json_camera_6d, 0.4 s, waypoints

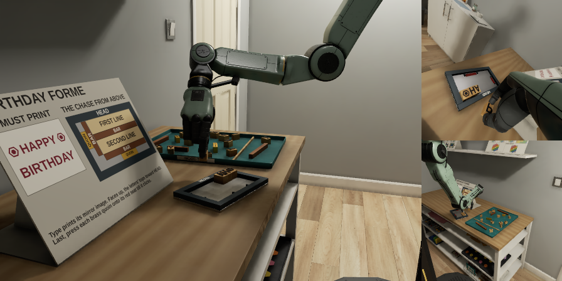R -20 24 1020, -1 96 26, -11 26 -96, 13, tips 19 34 149, 20 78 150, 8 54 76, -13 51 67. Base. Camera 349, 0 -97 -24
{"arm": {"position": [-0.020, 0.024, 1.020], "rotation": [0.994, 0.038, -0.101, -0.107, 0.260, -0.960], "gripper": 0.013, "thumb": [0.019, 0.034, 0.149], "index": [0.020, 0.078, 0.150], "middle": [0.008, 0.054, 0.076], "ring": [-0.013, 0.051, 0.067]}, "base": [0.000, 0.000, 0.000]}

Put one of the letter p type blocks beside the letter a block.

{"arm": {"position": [-0.004, 0.037, 0.982], "rotation": [0.924, -0.094, 0.370, 0.381, 0.258, -0.888], "gripper": 0.000, "thumb": [0.021, 0.044, 0.146], "index": [0.022, 0.067, 0.147], "middle": [0.008, 0.052, 0.077], "ring": [-0.013, 0.051, 0.068]}, "base": [0.000, 0.000, 0.000]}
